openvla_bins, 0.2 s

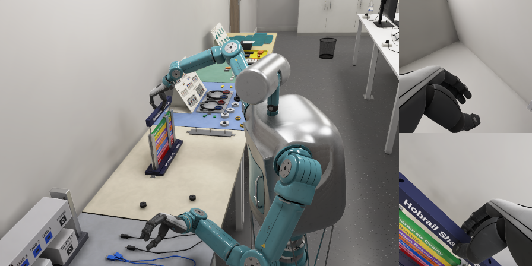R -202 -123 1786, 6 88 47, -97 -6 24, 16, tips 15 30 124, 20 60 125, 5 61 125. L -157 327 1081, -58 55 -59, 17 80 57, 32, tips 14 -23 125, 21 -70 125, 4 -70 125. Base. Camera 1005, -6 -88 -47

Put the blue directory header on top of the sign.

128 131 130 128 128 128 2 128 128 128 128 128 128 128 128 128 128 128 128 128 128 128 85 128 128 128 128 128 128 128 128 128 128 128 128
